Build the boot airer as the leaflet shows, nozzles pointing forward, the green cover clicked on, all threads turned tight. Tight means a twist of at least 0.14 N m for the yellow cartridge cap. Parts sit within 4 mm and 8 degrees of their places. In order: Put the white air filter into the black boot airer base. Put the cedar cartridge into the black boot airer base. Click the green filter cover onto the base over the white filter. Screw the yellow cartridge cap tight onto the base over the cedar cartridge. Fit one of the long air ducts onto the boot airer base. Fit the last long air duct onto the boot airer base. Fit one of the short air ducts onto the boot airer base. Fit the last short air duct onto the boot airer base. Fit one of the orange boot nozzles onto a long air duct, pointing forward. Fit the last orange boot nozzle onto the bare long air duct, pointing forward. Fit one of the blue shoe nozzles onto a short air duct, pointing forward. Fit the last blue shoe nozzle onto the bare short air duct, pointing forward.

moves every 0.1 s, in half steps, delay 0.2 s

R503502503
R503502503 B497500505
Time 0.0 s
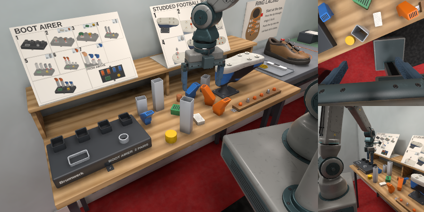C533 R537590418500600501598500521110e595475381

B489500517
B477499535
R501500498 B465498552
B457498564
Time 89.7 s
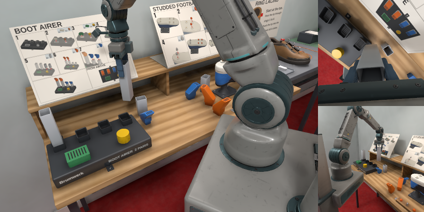C533 R464588447500600500515500599047e524488393

R413510424500460500500
R413508424500460500500
R415508425498460500500
R415510427498460500500
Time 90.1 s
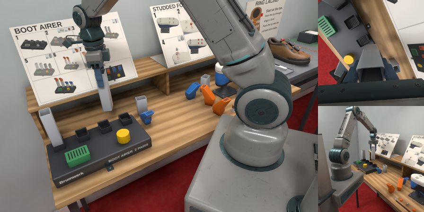C533 R445590431500600501487499599047e517490389

R418514431500460502500
R438522445500466502500
R461528464500474502500
R484538485499482502500
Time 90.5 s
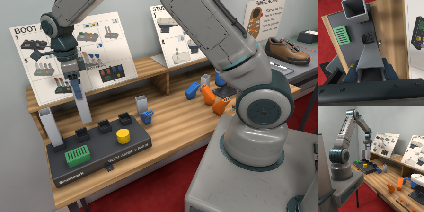C533 R426593415500600500458500591047e506498386

R497544497498490500500
R504534501500496500500
R503514503
hold
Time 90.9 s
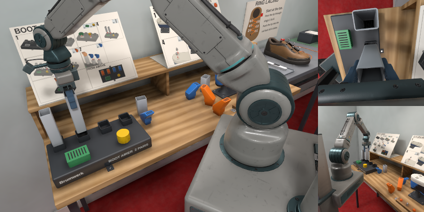C533 R424600413500600500450500587047e503501386

hold
hold
R504502501
R504506499
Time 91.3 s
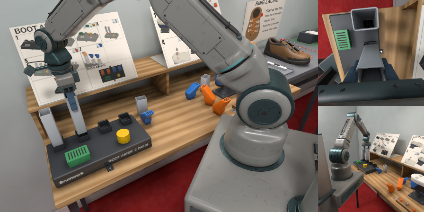C533 R424601413500600500450500587047e502501386

R504510499
R504510499498498500500
R504510499
R504510501
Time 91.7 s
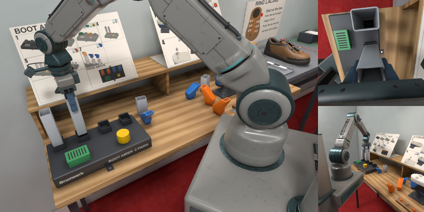C533 R424602413500600500450500587047e502501386

R504512501
R504512501
R504512501
R502510501
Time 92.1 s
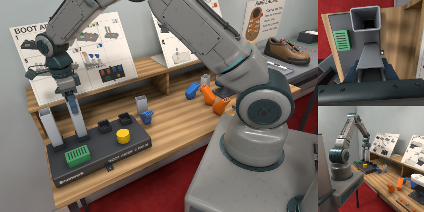C533 R424604413500600500449500586047e501502387

R502510501
R504510501
R504512501
R504512501
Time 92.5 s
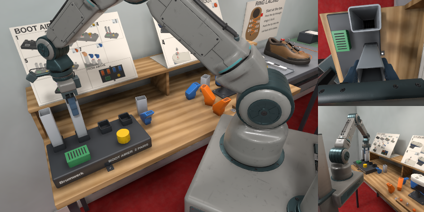C533 R424606413500600499449500586047e500503387

R504512501
R504512501
R504512501
R502510501
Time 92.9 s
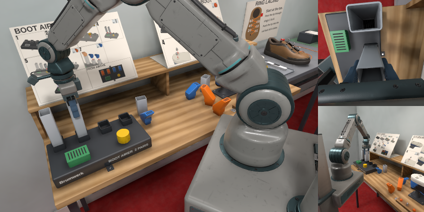C533 R424609413500600499449500586047e500504388

R502510501
R503514503500500500500
R504500501
hold
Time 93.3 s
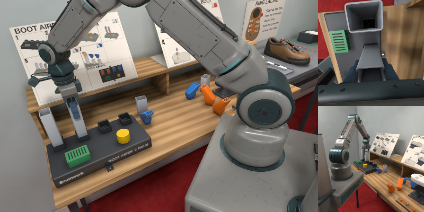C533 R424610413500600500449500586047e499505388

hold
hold
hold
hold
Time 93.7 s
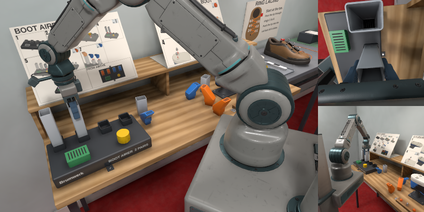C533 R424610413500600500449500586047e499504388

R503502503500500500512
hold
hold
R504500501
R504494501
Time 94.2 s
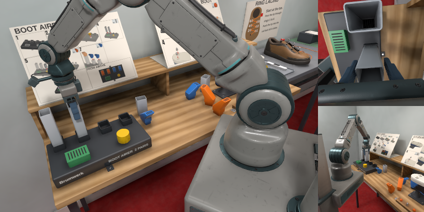C533 R424610413500600500449500586059e499505388

R504474501
R504452501
R504434501
R504428501498504500503
R504434501499512502500
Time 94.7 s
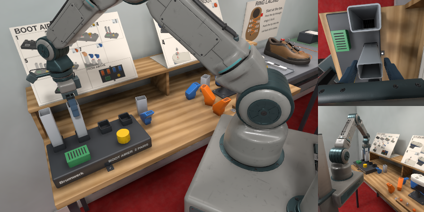C533 R424603413500600500449500586059e502501387

R507446504499522502500
R515462513499530502500
R524474523499536502500
R537490535499538504500
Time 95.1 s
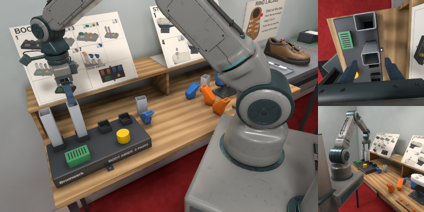C533 R424592413499600499456500590062e505498386

R545500543499540504500
R551510550497540505500
R553516551499540504500
R555522553499540506500
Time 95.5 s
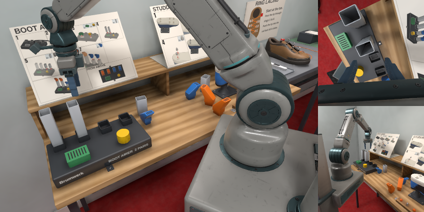C533 R430588419496600499481500598062e510494386

R556524555501540506500
R556524557501540504500
R556526557501540504500
R556526557501540506500
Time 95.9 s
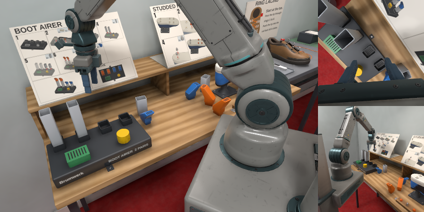C533 R442592431492600501513500599062e516491389

R558526556501540506500
R559524558501540504500
R556524557501540504500
R557526559503540503500
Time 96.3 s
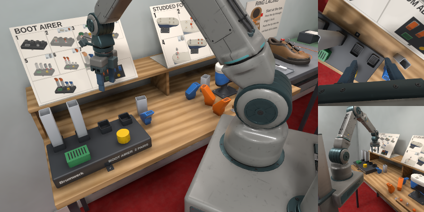C533 R453597442489599505540500592062e518490392

R558528556503540503500
R558528556503540503500
R556528555503538503500
R553530553503538503500e471518500
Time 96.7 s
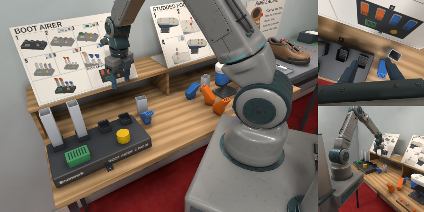C533 R462602452489599509562500579062e519491394

R550536548503540503500e467522499
R542542541505540503500
R535546537505540503500
R526552525504536501500
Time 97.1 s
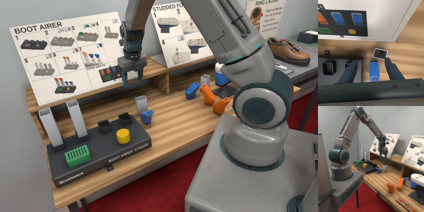C533 R473608462490599514581500559062e518493398

R515556511502530501500
R505554503502518501500
R502544501
R505526503500502500500
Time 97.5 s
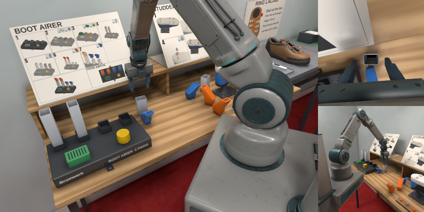C533 R478619467493598519594500535062e512499402

R504510501
hold
hold
R502506501
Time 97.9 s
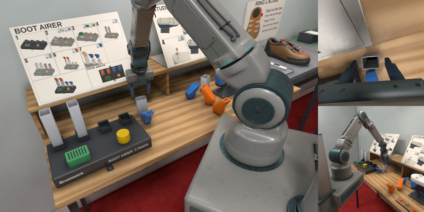C533 R478623467493598520594500533062e511501403

R500518502500498500500
R500530502
R502538501
R502540501
R502540501
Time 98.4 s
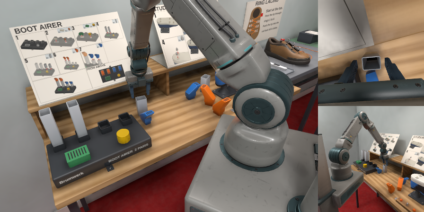C533 R477627467493598520594500534062e510503405

R502540501
R504538501
R504536501
R504522501
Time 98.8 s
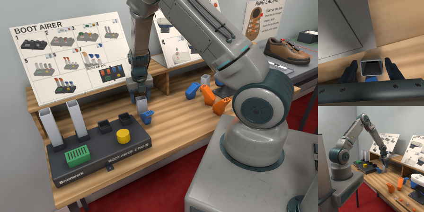C533 R477633467493598520594500534062e508507408

hold
R504502499
hold
hold
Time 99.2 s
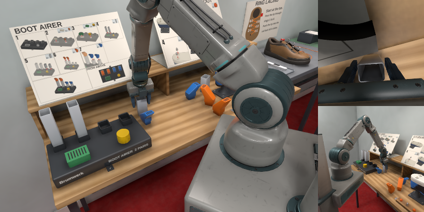C533 R477638467493598520594500534062e507509410

R502502501500500500472
hold
hold
R504504501
